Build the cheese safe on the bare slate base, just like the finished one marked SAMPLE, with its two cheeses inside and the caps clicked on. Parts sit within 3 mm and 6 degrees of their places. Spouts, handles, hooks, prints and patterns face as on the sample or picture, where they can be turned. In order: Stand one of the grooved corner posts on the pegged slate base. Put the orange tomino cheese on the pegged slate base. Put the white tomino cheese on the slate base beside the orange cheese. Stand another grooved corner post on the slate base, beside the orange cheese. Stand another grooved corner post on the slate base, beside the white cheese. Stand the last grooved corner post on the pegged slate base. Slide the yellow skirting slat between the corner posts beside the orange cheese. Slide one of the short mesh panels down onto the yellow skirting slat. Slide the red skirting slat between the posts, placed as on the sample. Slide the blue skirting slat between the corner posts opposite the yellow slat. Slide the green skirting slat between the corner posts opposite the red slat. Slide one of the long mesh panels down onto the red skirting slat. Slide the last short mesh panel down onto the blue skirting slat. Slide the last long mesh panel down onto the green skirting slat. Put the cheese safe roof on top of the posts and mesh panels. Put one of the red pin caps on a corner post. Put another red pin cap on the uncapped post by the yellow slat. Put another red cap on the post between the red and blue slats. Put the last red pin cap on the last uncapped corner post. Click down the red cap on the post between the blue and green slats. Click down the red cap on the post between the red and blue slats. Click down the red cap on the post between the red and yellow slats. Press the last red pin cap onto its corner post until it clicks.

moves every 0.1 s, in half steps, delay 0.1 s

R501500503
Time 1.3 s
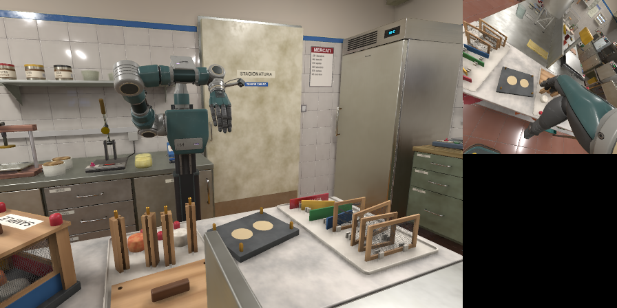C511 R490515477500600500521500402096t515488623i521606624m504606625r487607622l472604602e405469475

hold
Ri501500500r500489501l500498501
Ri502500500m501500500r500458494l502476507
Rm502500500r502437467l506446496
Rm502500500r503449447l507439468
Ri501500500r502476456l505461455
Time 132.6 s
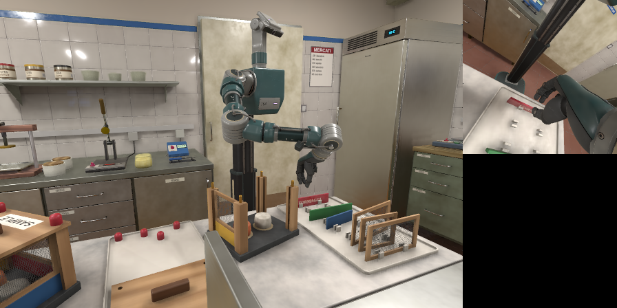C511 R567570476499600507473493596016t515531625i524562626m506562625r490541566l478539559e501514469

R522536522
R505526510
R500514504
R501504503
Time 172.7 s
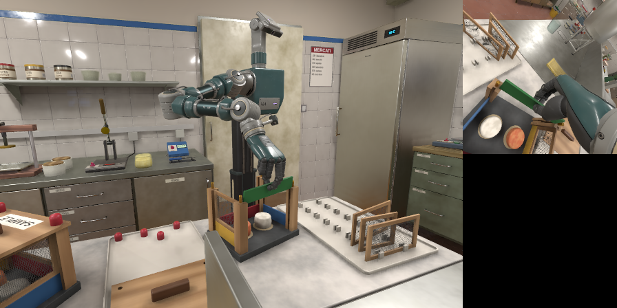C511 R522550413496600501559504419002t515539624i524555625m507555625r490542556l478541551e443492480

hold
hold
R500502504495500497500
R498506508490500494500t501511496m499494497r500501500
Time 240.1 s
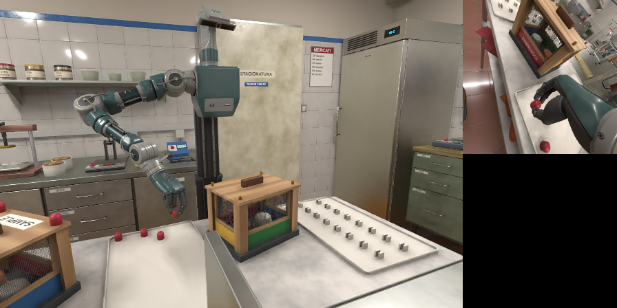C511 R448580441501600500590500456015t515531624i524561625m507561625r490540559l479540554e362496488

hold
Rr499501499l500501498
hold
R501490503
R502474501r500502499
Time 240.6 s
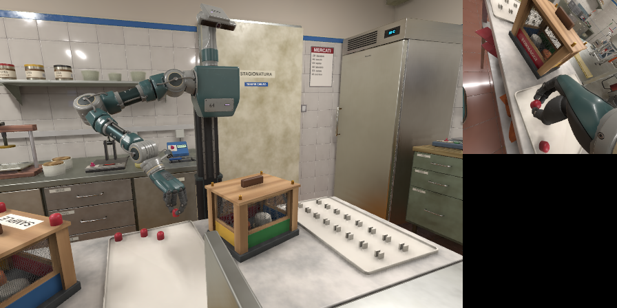C511 R448579441501600500590500456015t515531624i524561625m507561625r490541557l478541551e362496488

R507454497
R515434495
R525420485
R539416474
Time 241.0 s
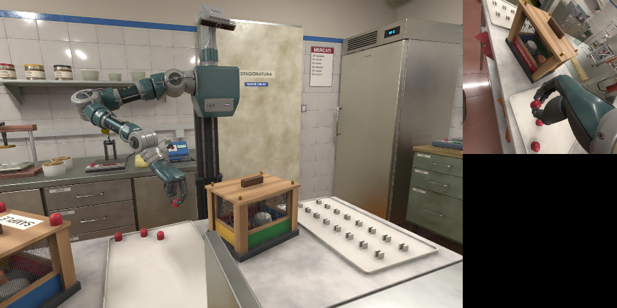C511 R449568439500600500590500456015t515531624i524561625m507561625r490543556l478541551e361491488

R556422461
R566434453
R573446446
R577456442e565550439
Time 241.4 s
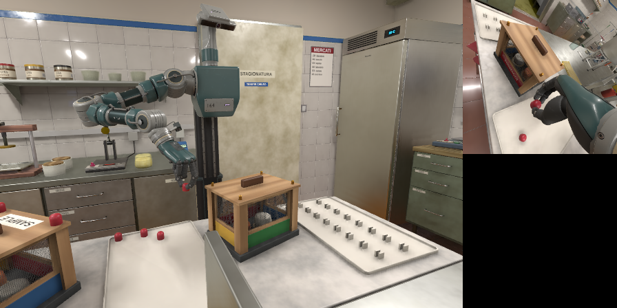C511 R461552430501600500590500456015t515531624i524561625m507561625r490543556l478541551e366497481

R580466441
R583472440
R583476440
R581478439
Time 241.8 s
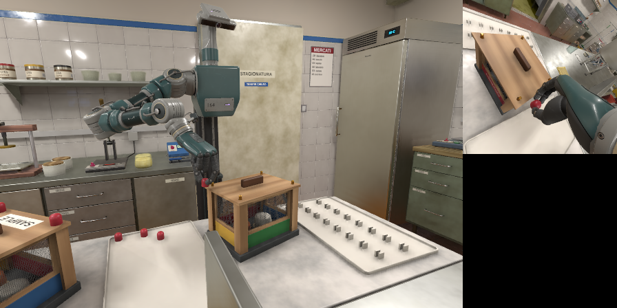C511 R479545417500600501590500456015t515531624i524561625m507561625r490543556l478541551e383507467

R580482441
R578484444
R566490453
R550500465
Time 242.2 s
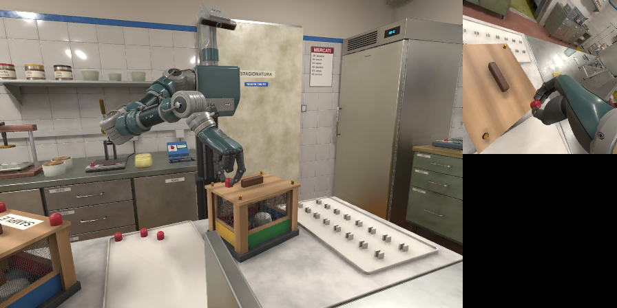C511 R495542404500600501590500456015t515531624i524561625m507561625r490543556l478541551e402510456

R531508479
R514512492
R504512500
hold
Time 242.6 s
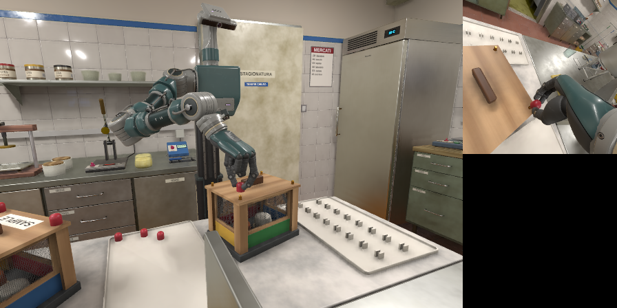C511 R501544399500600500590500456015t515531624i524561625m507561625r490543556l478541551e411511452

hold
hold
hold
R501500503
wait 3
R501506503
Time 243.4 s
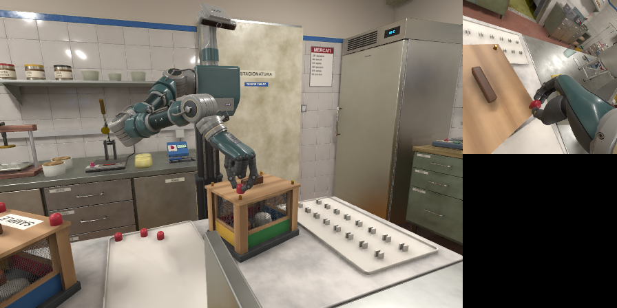C511 R501544399501600500590500456015t515531624i524561625m507561625r490543556l478541551e411511453

R499512502
R499514502
R501512503
R502510504
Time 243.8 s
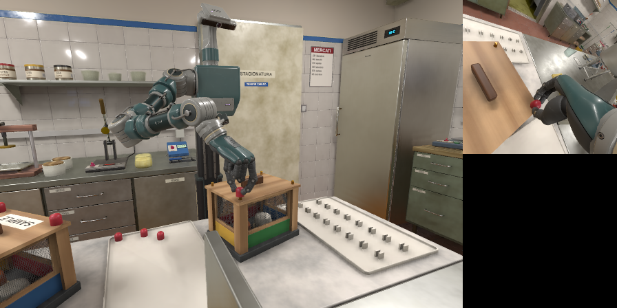C511 R501547399501600500590500456015t515531624i524561625m507561625r490543556l478541551e411512453

R502508504
R501506503
R501502503
hold
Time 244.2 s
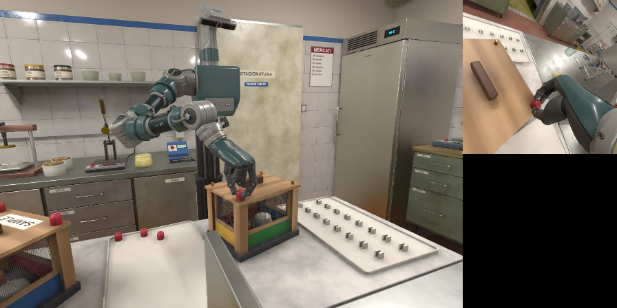C511 R501549399501600500590500456015t515531624i524561625m507561625r490543556l478541551e411513453

hold
Rt500507498i499496499m499496499
R502500504t501500500i500499500m500499500
Rt500499500i500501500m500501500
Rt500499500i500502500m501502500
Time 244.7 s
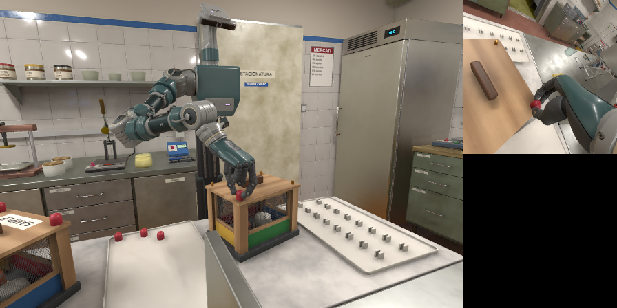C511 R501549399501600500590499456017t516530624i524561626m506561626r490543556l478541551e411513453

Rt500499500i500503500m500503500
R501500503t500498500i500503500m500503500
Rt500494500i500505500m500506500r500499504l500500502
Rt500496500l500499503
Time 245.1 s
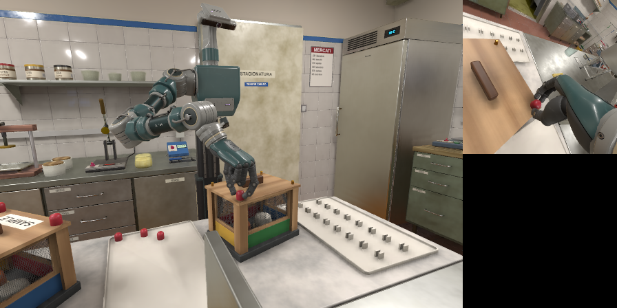C511 R501549399501600500590500456022t516528624i524565626m507564626r490543556l478541551e411513454

Rr500498507l501498506
R501496503i500502500m500502500l500499503
R501482503t500499500i500502500m500502500r500500503
R500464504r500500502l500500502
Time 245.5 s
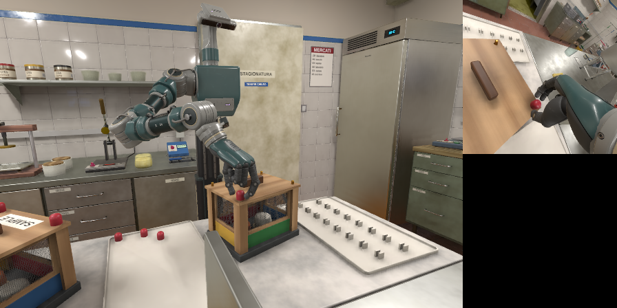C511 R501549399501600500590500456030t515525624i524569626m507569626r490541563l478540556e411513454

R489458507r500500502
R473464510
R446482516t500499500r500500502l500500502
R420500524r500499501
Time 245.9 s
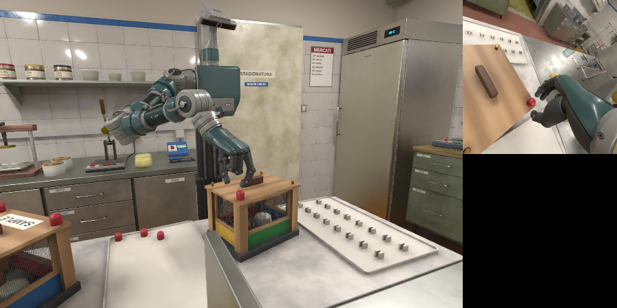C511 R496541400501600500590499456031t515524624i524570626m507570626r490541565l478540558e408510453

R404516528l501500501e411488542
R400524530
R399532532
R400534530
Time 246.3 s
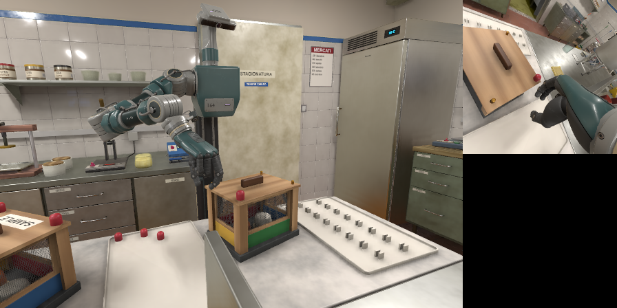C511 R475545406501600500590499456032t515523624i524570626m507570626r490540566l479540559e390508462

R398536529l500499501
R399538528
R401540529
R401540529
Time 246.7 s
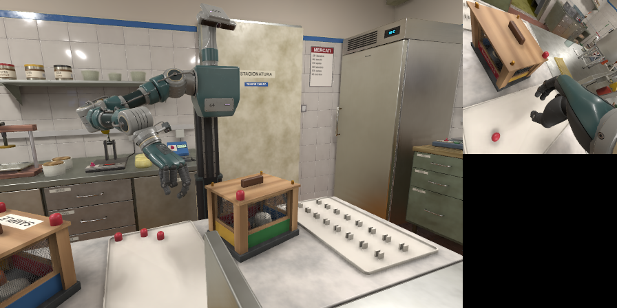C511 R453553411501600500590499456032t515523624i524570626m507570626r490540566l479539560e373502475

R400542530
R401544529
R404546528
R404550528
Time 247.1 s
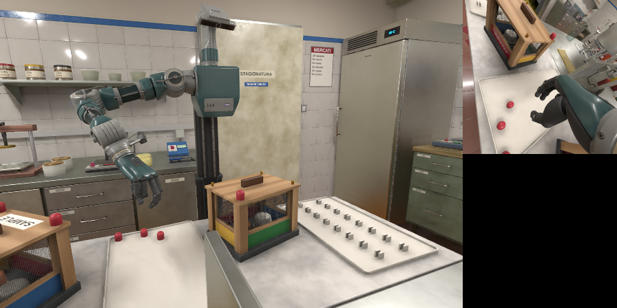C511 R431563417501600500590499456032t515523624i524570626m507570626r490540566l479539560e362490486

R406552527
R412556526
R428556522
R447554517499500502500
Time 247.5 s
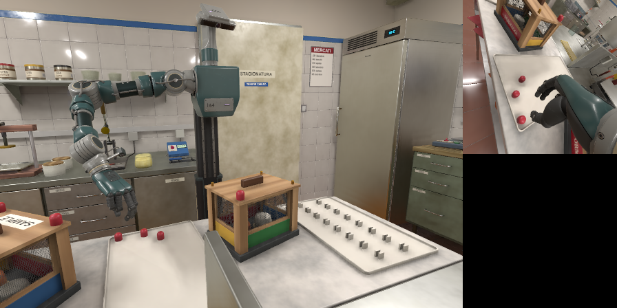C511 R411575422501600500590499455032t515523624i524570626m507570626r490540566l479539560e358482491

R472544511
R490530508
R501514505
hold
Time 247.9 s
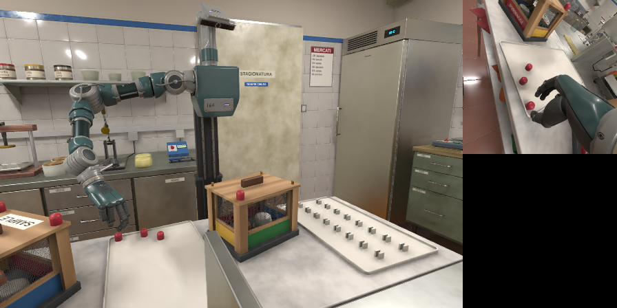C511 R405583423501600500589499455032t515523624i524570626m507570626r490540566l479539560e358485492

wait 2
R502498501
R502500501
R503508502
R505518503
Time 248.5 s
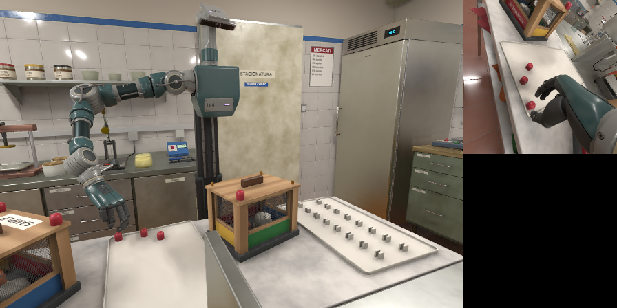C511 R405584423500600500590500455032t515523624i524570626m507570626r490540566l479539560e358486492

R505524503
R503524502500500500500
R503520502
R501514503e505512496
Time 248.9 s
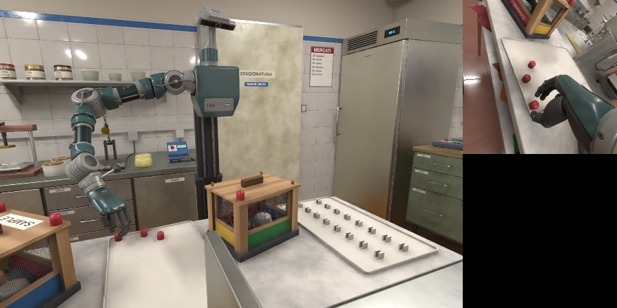C511 R406589423500600500590500456032t515523624i524570626m507570626r490540566l479539560e359491492

hold
R502500501
hold
Rt500505500i500494500m500494500
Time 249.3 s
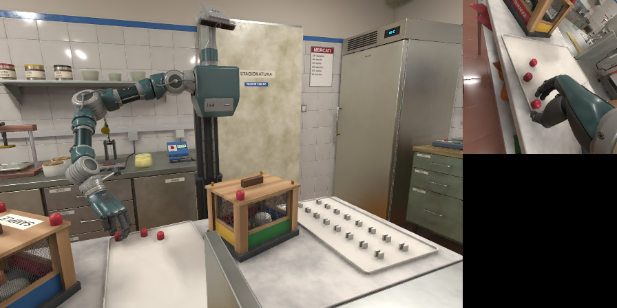C511 R406591423501600500590499456032t515523624i524570626m507570626r490540566l479539560e360492491

hold
Rt500505500i500494500m500494500
Rt500504500i500494500m499494500
Rt500504500i500494500m500494500
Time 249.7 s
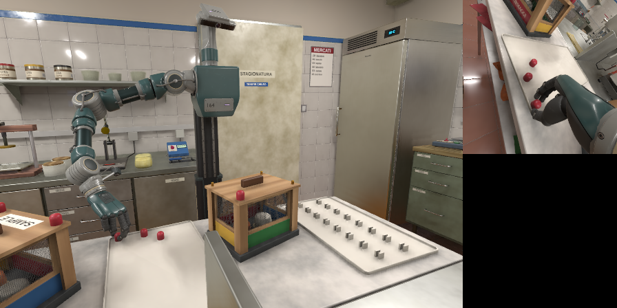C511 R406591423500600500590500455022t515528624i524564626m507565626r490540566l479539560e360492491

Rt500504500i500494500m500494500
Rt500502499i499498499m500498499
Rt500508498i499497499m499497498r500501499l500501498
Rt501514496i499495498m499495497r500500497l501500497
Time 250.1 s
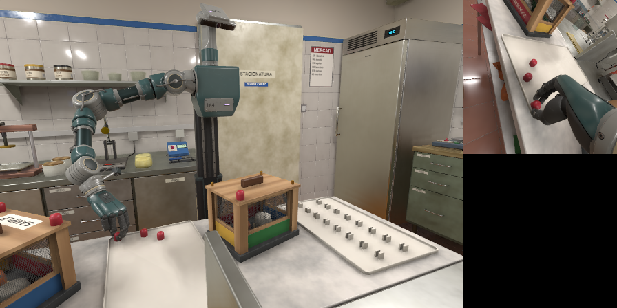C511 R406591423500600500590500455017t515528625i524560626m507560626r490540566l479539560e360492491

Rt501516496i499493498m500494497l501500497
R502490504i499492498m500493497r500500497l501501497
R502478504i498492497m500492497r500500497l501500497
R502464501r500500497l500500498
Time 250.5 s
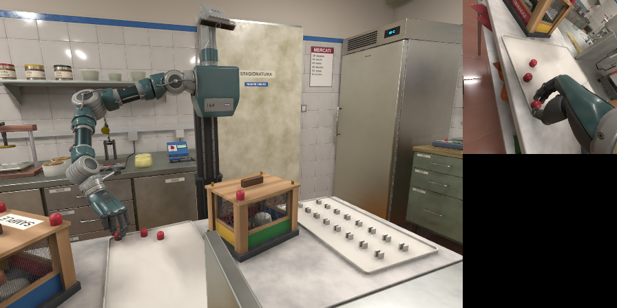C511 R406589424500600500590500455015t515531624i524560626m506560625r490540562l479540556e360491492

R502454501r500500497l500500498
R503454502
R502466501r500501497l500501498
R501480503
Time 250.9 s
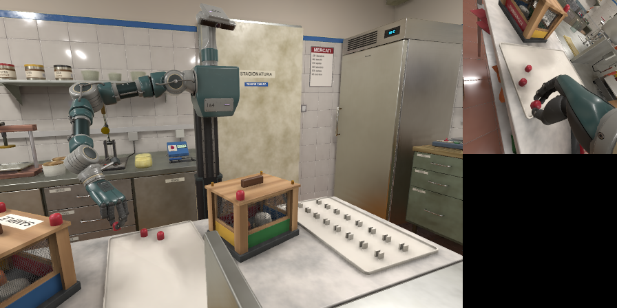C511 R406581423500600500590500456015t515530624i524559625m506560625r490540559l479540554e358484492

hold
Rt502515495r499501499l500501499
hold
hold
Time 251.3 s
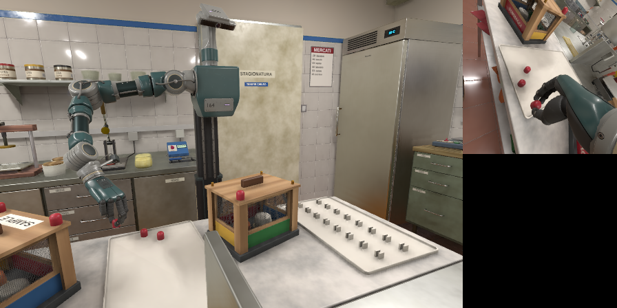C511 R406579423500600500590500456015t515530624i524560625m506560626r490541557l478541552e357482492

R506484501r500501499l500501499
R515466502
R533450504
R553444504
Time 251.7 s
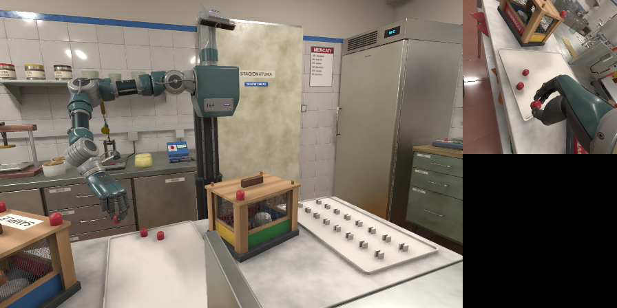C511 R408575424500600500590500455015t515531624i524560625m506560625r490542556l478542551e357479492

R574442505
R587444506
R596448507
R599452506
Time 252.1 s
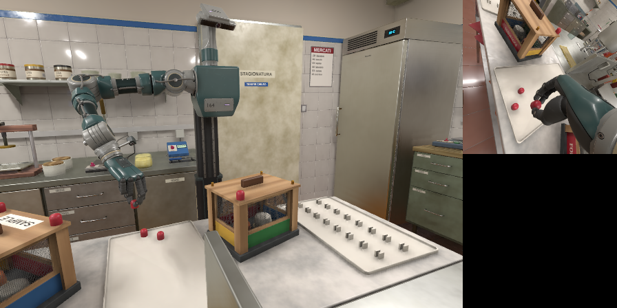C511 R424563425500600500590500456015t515531624i524560625m506560625r490542556l478542551e357476491

R601454507
R601458507
R601460507
R603460508
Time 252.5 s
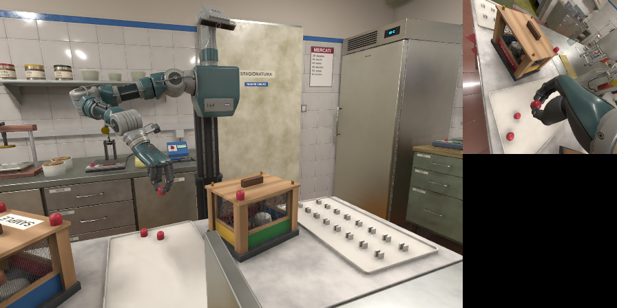C511 R445553426500600500590500456015t515531624i524560625m506560626r490542556l478542551e360487487

R603462508
R603464508
R596468507
R587474506e560540452
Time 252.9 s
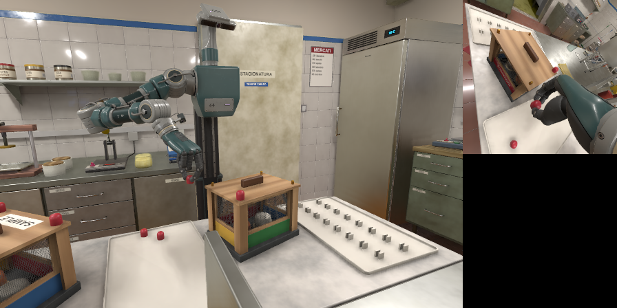C511 R467545427500600500590500456015t515531624i524560625m506560626r490542556l478542551e372503478

R570484507
R551494508
R527506505
R510512503
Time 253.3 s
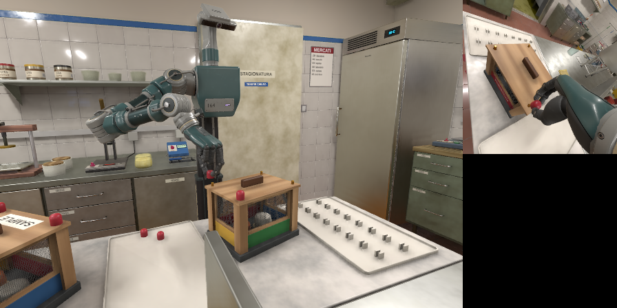C511 R480543428500600500590500456015t515531624i524560625m506560626r490542556l478542551e383511469

R502510504
hold
hold
hold
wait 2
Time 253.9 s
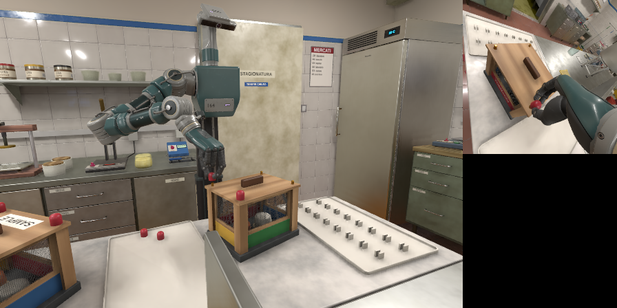C511 R481545428500600500590500456015t515531624i524560625m506560626r490542556l478542551e384512469

hold
R502506501
R504512500
R503514502497500501500
R502512504
R501512503
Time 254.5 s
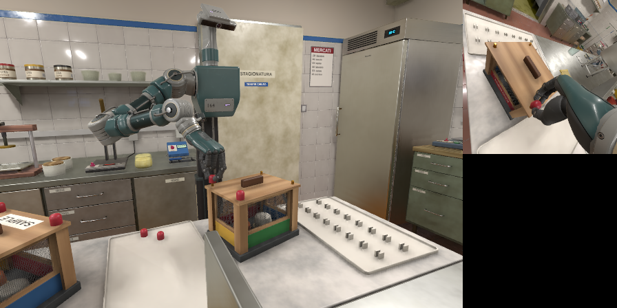C511 R481547427500600499590500456015t515531624i524560625m506560626r490542556l478542551e385513469

R501512503
hold
hold
hold
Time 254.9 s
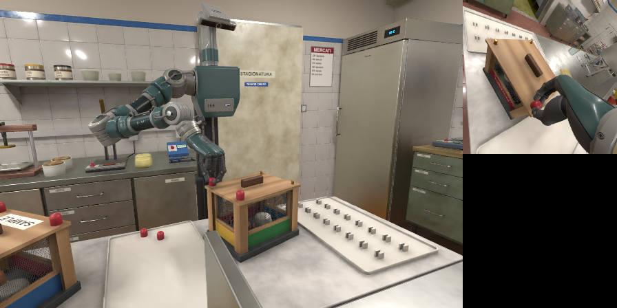C511 R481549427500600499590499456015t515530624i524560625m506560625r490542556l478542551e384513470

R502500504t500511497i499495499m500495498r500501500
R502502504t500504499i500498499m500498499
Rt500499500i500501500m500501500r500499500
Rt500499500m500501500r500499500
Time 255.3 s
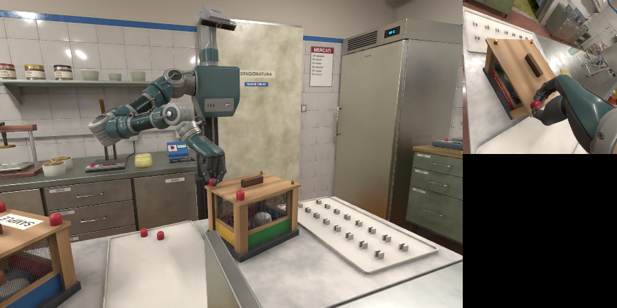C511 R481549427500600499590499456015t515530624i524560626m506560626r490543556l478542551e384513470

Rt500498500i500502500m500502500
Rt500498500i500503500m500502500
Rt500494500i500507500m500507500r500500501l500499501
Rt500495500r500498503
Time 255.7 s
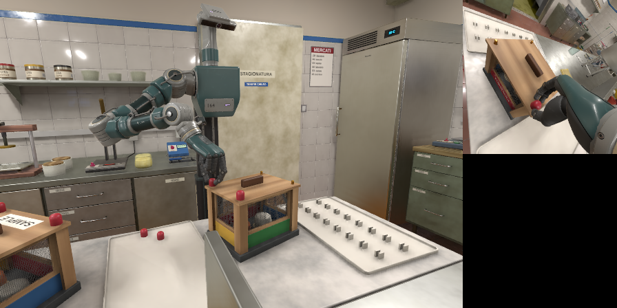C511 R481549427500600499590499456021t515527624i524563625m506563626r490542556l478542551e384513470

Rt500498500r500499506l501498505
R501496503t500501500i500502500l501499503
R501484503r500500503l501499506
R499470502t500499500i500502500m500502500r500500502l500499504
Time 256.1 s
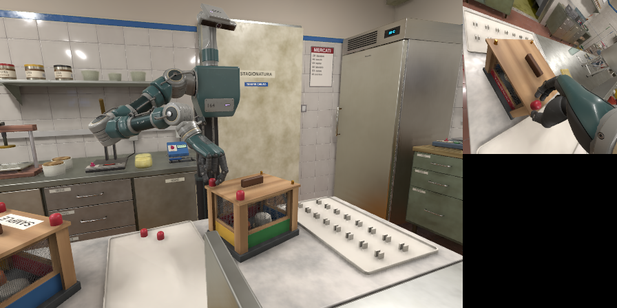C511 R481549427500600499590499456030t515524624i524568626m506569626r490540561l479540555e384513470

R493466503t500499500r500500502l500499504
R483468501r500500502
R459476498r500500502
R434482497r500500502
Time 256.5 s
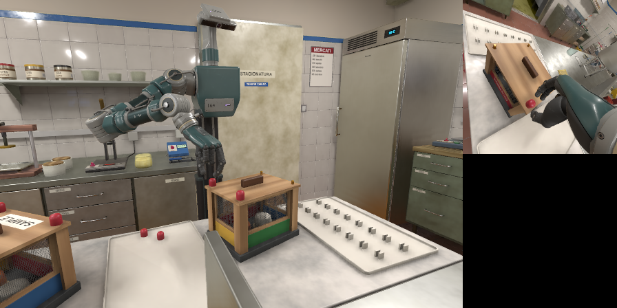C511 R478542427500600499590499456032t515524624i524570626m507570626r490540564l478539559e383510469

R413490497
R404496496501500498500
R404510496
R412524496
